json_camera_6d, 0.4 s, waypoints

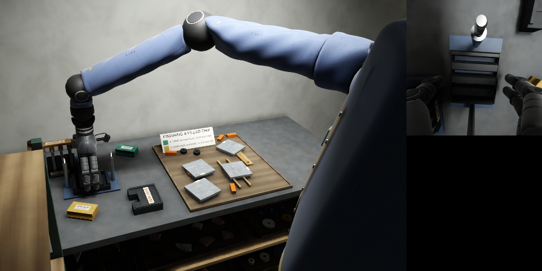R -427 146 1294, -6 89 46, 36 45 -82, 130, tips 0 -77 177, 15 76 178, -15 76 178. Camera 1654, 5 -88 -46
{"arm": {"position": [-0.427, 0.146, 1.294], "rotation": [0.930, -0.122, 0.347, 0.364, 0.448, -0.816], "gripper": 0.130, "thumb": [0.000, -0.077, 0.177], "index": [0.015, 0.076, 0.178], "middle": [-0.015, 0.076, 0.178]}}

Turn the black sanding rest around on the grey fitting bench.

{"arm": {"position": [-0.427, 0.164, 1.304], "rotation": [0.930, -0.120, 0.348, 0.364, 0.450, -0.815], "gripper": 0.130, "thumb": [0.000, -0.077, 0.177], "index": [0.015, 0.076, 0.178], "middle": [-0.015, 0.076, 0.178]}}
